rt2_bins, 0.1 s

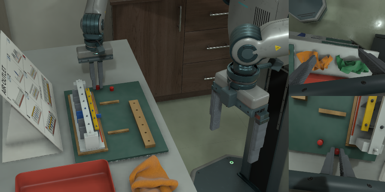R 543 -363 35, 0 0 -100, 96 -29 0, 15. L 521 372 278, 0 0 -100, 0 100 0, 128. Base. Camera 1111 943 958, -42 -71 -57, -86 52 0

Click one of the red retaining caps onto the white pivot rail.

0 131 129 140 128 128 128 255 128 128 128 128 128 128 0 128 128 128
